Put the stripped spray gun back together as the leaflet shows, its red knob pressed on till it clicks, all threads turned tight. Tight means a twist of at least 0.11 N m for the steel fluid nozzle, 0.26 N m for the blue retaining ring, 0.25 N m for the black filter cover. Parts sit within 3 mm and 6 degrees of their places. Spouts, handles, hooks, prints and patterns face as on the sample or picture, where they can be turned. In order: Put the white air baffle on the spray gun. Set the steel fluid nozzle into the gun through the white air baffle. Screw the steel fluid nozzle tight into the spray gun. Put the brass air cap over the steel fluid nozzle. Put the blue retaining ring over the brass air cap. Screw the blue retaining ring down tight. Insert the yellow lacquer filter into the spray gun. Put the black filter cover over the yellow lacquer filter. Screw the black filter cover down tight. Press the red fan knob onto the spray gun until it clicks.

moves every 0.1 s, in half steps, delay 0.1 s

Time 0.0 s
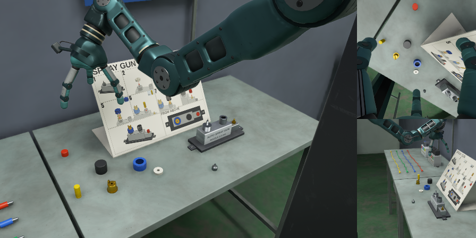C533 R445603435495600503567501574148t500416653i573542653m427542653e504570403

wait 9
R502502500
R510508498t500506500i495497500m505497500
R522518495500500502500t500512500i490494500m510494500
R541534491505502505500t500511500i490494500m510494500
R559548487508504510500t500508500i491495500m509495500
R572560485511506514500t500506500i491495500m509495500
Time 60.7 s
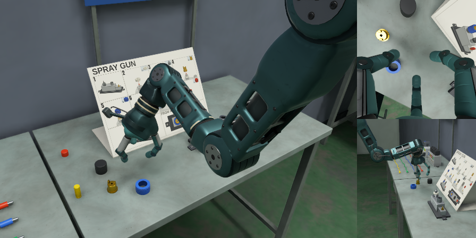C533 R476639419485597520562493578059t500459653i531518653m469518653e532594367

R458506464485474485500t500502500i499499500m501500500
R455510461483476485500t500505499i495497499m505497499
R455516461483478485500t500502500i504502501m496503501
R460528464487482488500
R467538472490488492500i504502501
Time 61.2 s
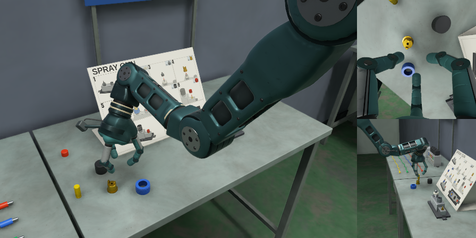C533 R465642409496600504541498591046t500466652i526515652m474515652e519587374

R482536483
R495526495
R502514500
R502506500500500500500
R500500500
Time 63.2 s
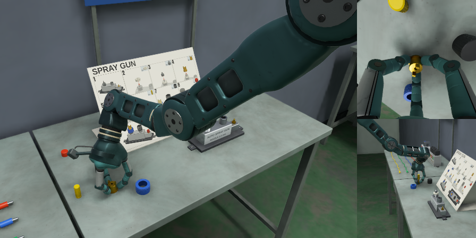C533 R461660405500600500536500593024t500479653i516509653m482511653e511581378

Rt500503499i496498498m505497498
Rt500506496i490494494m510494494
Rt500510494i485491491m515492491
Rt500511494
R500498500
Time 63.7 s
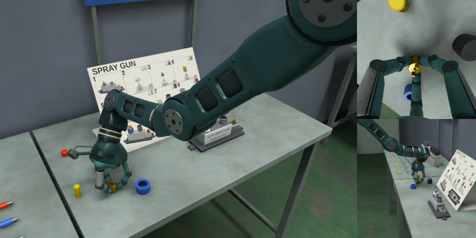C533 R461660405500600500536500593019t500480652i514508652m484509653e511581378

R500486500
R502470502500500502500
R512450510503506505500t500510496
R525436519508512510500
R534438525511518514500
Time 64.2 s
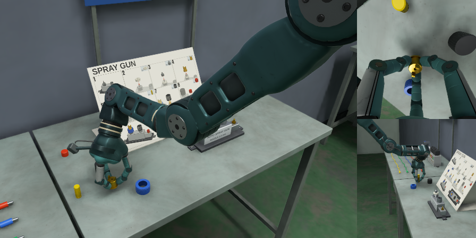C533 R461654406498600501537500593019t500481652i514508652m484509653e514584376

R539450529514522517500
R541462528514526517500
R536470527512528518500
R534474527512528518500
R532478526512530518500
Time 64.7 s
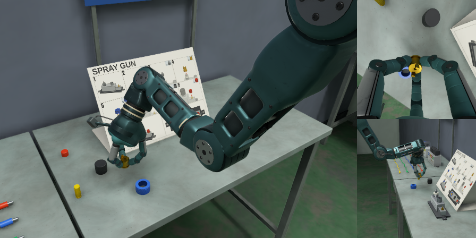C533 R470641413485598514556497583019t500480652i514508652m484509653e529593368

R532480524510530518500
R532480524508530517500
R532482524505532515500
R530482524505532513500
R530484526503532514500
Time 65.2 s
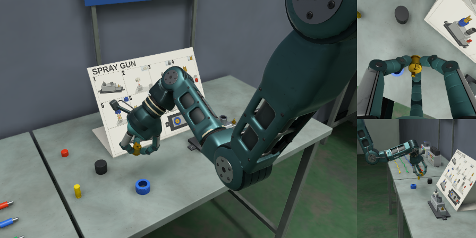C533 R479636420475593527577502564019t500480652i514508652m484509653e538597360

R530484526501534512500
R530486524496534511500
R530484524496534509500
R530486524494534509500
R528486525494534509500
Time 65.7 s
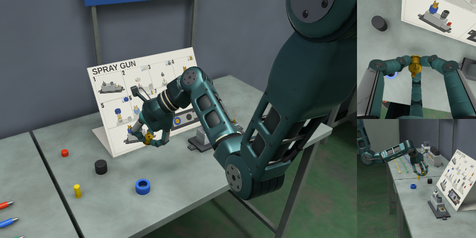C533 R487631427475591534592511538019t500480652i514508652m484509653e543599356

R528486525494534509500
R528488525496534509500
R530488524496534509500
R529488522496534509500
R527488523496534509500
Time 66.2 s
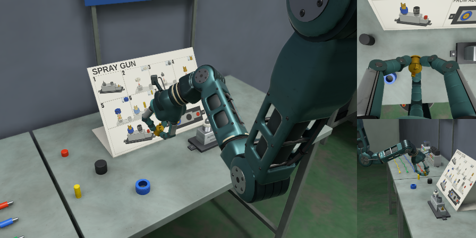C533 R494628434478591536598521507019t500480652i514508652m484509653e545599355

R528488525496534509500
R530488524496532509500i488492493m514491492
R530490526496534509500
R530490526494534509500
R530488526494534509500
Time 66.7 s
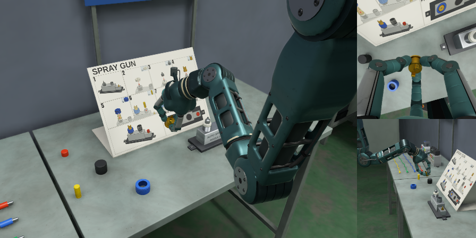C533 R502625440482591538593529477019t500480652i514508652m484509653e546600354

R531488528493534508500
R531490528489534506500
R533492528487532505500
R533492530484532503500
R533492530482530500500
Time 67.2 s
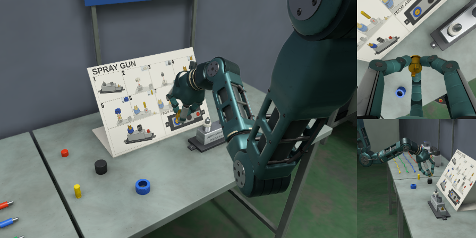C533 R510622448486593535579532447019t500480652i514508652m484509653e546599358

R533492530482530500500i488491493m514491492
R535492531481530498500
R536494533479528498500i488491493m514491492
R537496537477526497500i488491493m514491492
R541502538477526497500i488491493m514491492
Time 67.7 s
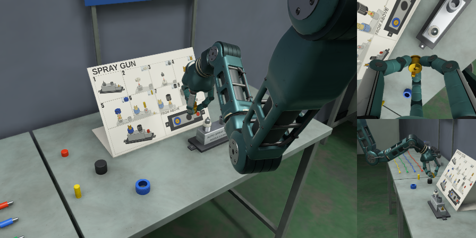C533 R520621455494598521561520423019t500480652i514508652m484509653e545595371

R545508539476524495500i488491493m514491492
R545516539479520496500i488491493m514491492
R536528533485514497500i488491493m514491492
R525538521491508498500i488491493m514491492
R512536510i488491493m514491492
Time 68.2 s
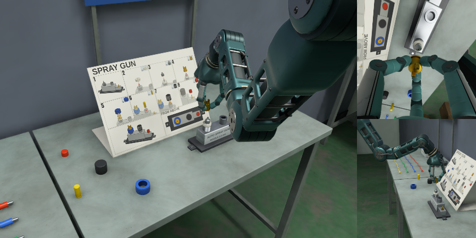C533 R531624465499600502545502411019t500480652i514508652m484509653e546587386

R503524503i488491493m514491492
R500512498i488491493m514491492
R500504498i488491493m514491492
Ri488491493m514491492
Ri488491493m514491492
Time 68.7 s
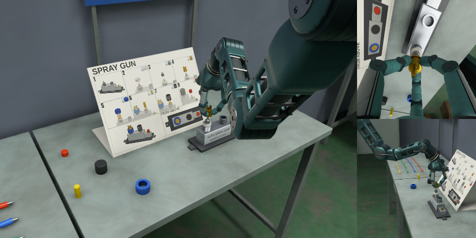C533 R532630466500600500544500410019t500480652i514508652m484509653e546587386

R500500500i488491493m514491492
R500502500i488491493m514491492
R502506500500498500500i488491493m514491492
R502508500i488491493m514491492
R502510500i488491493m514491492
R502510500i488491493m514491492
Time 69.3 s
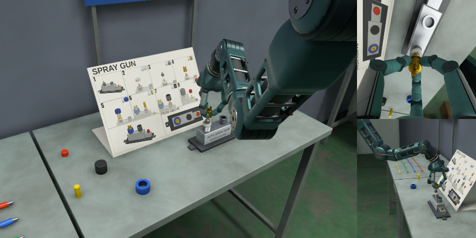C533 R533632466500600500545500411019t500480652i514508652m484509653e546587386

R500510500i488491493m514491492
R500510500i488491493m514490492
R500510500i488491493m514490492
R500510500i488491493m514490492
R500510500i488491493m513490492
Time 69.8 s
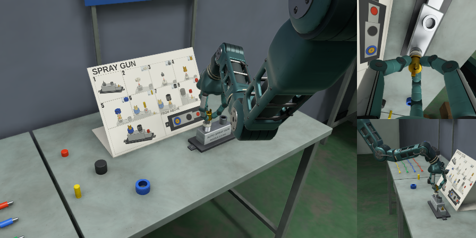C533 R533634466500600500545500411019t500480652i514508652m484509653e546587385

R500510500i489491493m513490492
R500510500i489491493m514490492
R500510498i489491493m513490492
R500510498i489491493m513490491
R500510500i489491493m513490491
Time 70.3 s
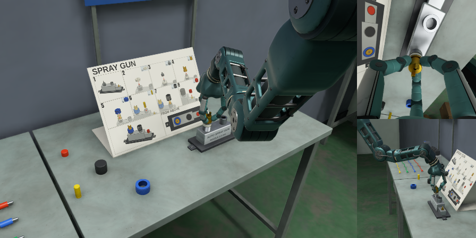C533 R533637466500600500545500411019t500480652i514508652m484509653e547587385

R500508500i489491493m513490492
R500504500i489491493m513490492
R500502500i489491493m513490492
Ri489491494m513490493
Ri489491494m513490493
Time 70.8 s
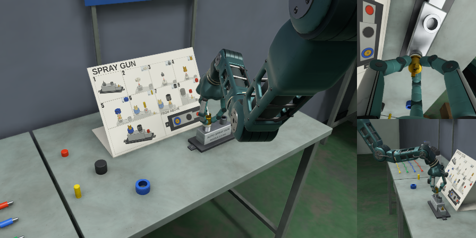C533 R533638466500600500545500411019t500480652i513508652m484509652e547588385

Rt500508497i492493496m510493495
Rt500503499i497497498m504497498
R500500500t500499500i501500500m500500499
Rt500499500m499500500
Rt500498500i501501500m499501500
Rt500498500i502501500m498501500
R500498500t500494500i506504500m495503500
R500496500t500489500i512507500m491505500
R500494500t500485500i515509500m487508500
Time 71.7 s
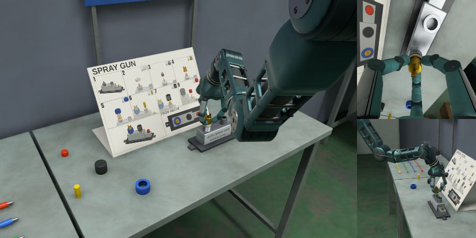C533 R533638466500600500545500411028t500476653i517510653m480511652e547588385

R500484500t500487500i514508500m487507500
R498470498
R492446491502498502500i505503500
R483430479506496501500
R466444454515490503500
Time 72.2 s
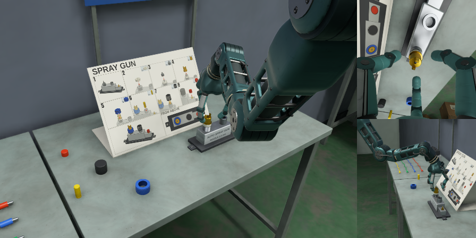C533 R532632466500600501545501411063t500459653i534520653m465520652e546588385

R449470435523484503500
R446492430528480504500
R449502435528478506500
R455508442526476507500
R457512444524474505500
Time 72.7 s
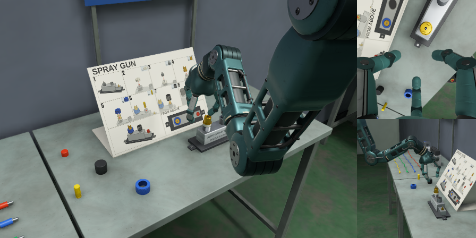C533 R521624451495598521557520420065t500459653i535520653m465520652e545597366

R455514444519470502500
R453516443515468501500
R451518441510466498500
R450522439505466497500
R451522441497466495500
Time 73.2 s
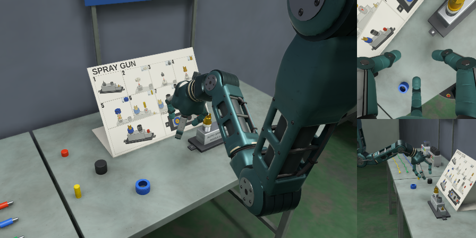C533 R508627437486593534575533443065t500459653i535520653m465520652e548601347

R451522443492466491500
R454524448485468489500
R457526450483472485500
R457526452480474484500
R457530452478476484500
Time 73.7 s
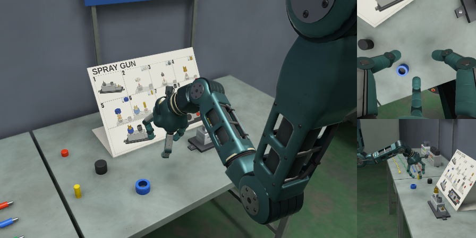C533 R496634422486596522591522465065t500459653i535520653m465520652e548601346

R455538450476478483500
R454546448478480482500
R460554455483484487500
R471556467488490492500
R486546483
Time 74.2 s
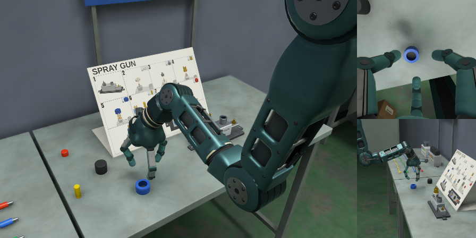C533 R485645408498600502598502482065t500459653i535520653m465520652e542600351

R497532495
R500516500500500500500
R500506500
hold
R500500500
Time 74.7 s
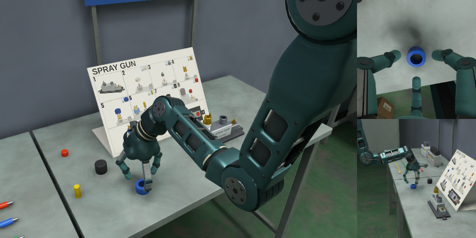C533 R483652406500600500599500483065t500459653i535520653m465520652e541600351

hold
hold
R500508500t500505500i495497500m504498500
R498518498
R498530498t500505500m504498500
R500534498t500505500i495497500m504498500
